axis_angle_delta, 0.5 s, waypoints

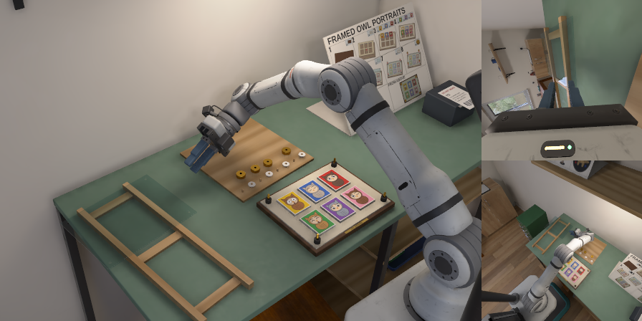R 681 235 95, -14 87 -48, 4 -48 -88, 25. Base. Camera -319 810 1032, 63 -46 -63, -58 -81 0

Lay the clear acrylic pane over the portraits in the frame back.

position: 1.6 5.5 -6.5; rotation: 0.90 -0.32 0.31 4.1
base: 0.0 0.0 0.0
